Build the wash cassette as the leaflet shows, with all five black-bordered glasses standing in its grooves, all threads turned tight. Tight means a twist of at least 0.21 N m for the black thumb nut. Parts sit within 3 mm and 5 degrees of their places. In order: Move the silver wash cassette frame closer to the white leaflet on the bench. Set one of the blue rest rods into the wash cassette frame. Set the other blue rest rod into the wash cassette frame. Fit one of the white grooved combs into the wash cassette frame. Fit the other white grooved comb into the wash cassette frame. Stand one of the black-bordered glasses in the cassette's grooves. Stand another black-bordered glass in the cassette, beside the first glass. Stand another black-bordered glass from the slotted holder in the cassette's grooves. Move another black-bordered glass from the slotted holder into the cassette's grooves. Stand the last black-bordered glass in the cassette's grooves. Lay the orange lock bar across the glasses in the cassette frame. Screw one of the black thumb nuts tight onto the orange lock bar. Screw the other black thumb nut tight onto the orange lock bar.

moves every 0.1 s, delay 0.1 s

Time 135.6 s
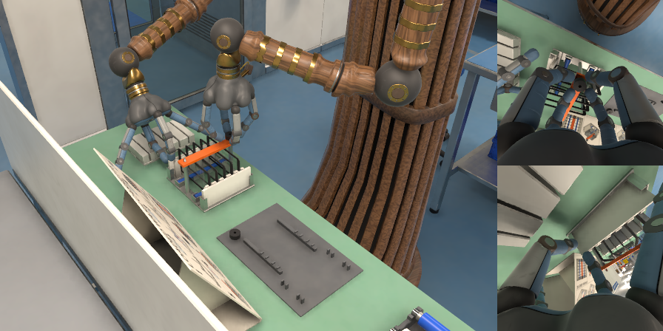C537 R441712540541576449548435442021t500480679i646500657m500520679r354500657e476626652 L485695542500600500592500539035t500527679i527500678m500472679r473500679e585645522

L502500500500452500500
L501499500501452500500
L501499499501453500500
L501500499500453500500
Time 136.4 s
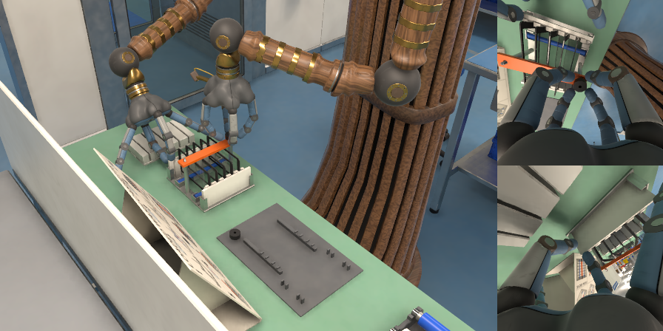C537 R441712540541576449548435442020t500480679i646500657m500520679r354500657e476626652 L485695542500600500472500596035t500527679i527500678m500472679r473500679e585645522

L501500500500456500500t500495500i495500500m500505500r505500500
L502500500500463500500t500489500i490500500m500511500r511500500e501500504
L502499500500475500500i489500500m500511500r511500500
L501499499t500498499i497500498m500504498r504500498
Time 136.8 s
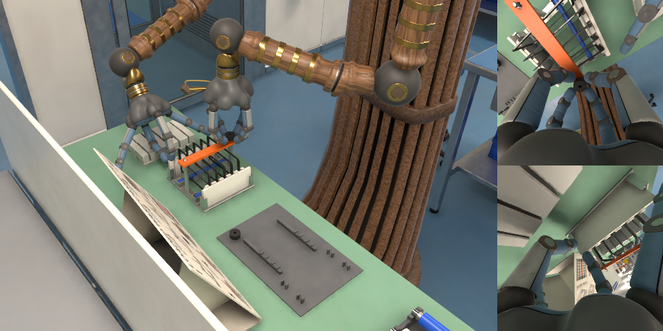C537 R441712540541576449548435442020t500480679i646500657m500520679r354500657e476626652 L485695542500600500420500561027t500523679i524500679m500476679r477500679e585645523

L501500499500497500500t500496496i493500495m500506495r506500495
Lt500497496i494500495m500505495r504500495
Lt500498497i496500497m500503497r503500497
L501499499500507501500t500498498m500502498
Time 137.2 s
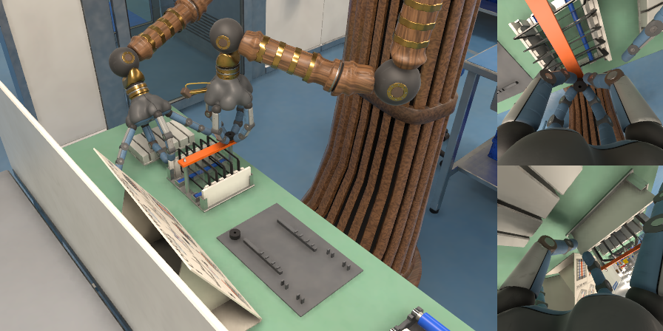C537 R441712540541576449548435442020t500480679i646500657m500520679r354500657e476626652 L485695542500600500414500551023t500522678i522500678m500479678r479500678e585645523

L501498499500519501500i497500498
L502498499500532500500
L502499500500541500500t500497499i496501498m501503499
Rm499491496 L501499500500546500500t500496498i495501497m501504498r506499497
